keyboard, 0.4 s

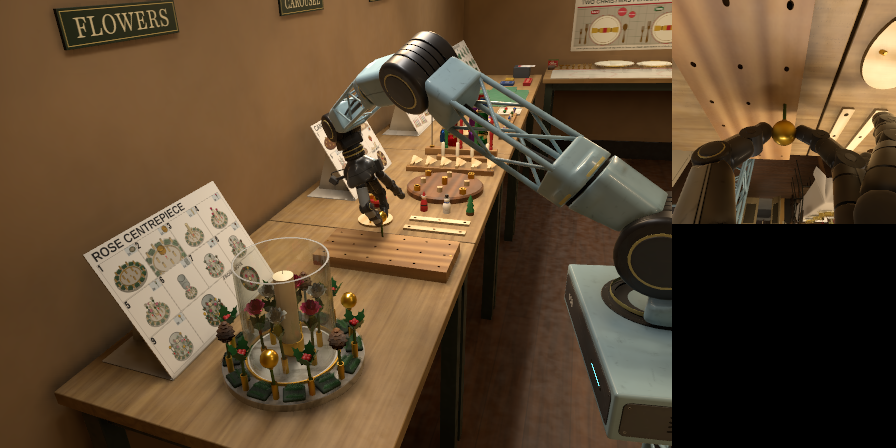R 82 590 1357, 34 93 -15, 40 0 92, 29, tips 0 -28 176, 30 116 164, 0 24 177, -30 117 164. Camera 692, -3 41 91, 100 7 0

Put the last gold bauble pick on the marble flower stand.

> a8 r44 s11 x15 index 0 -5 3 middle 0 1 0 ring 0 -2 1
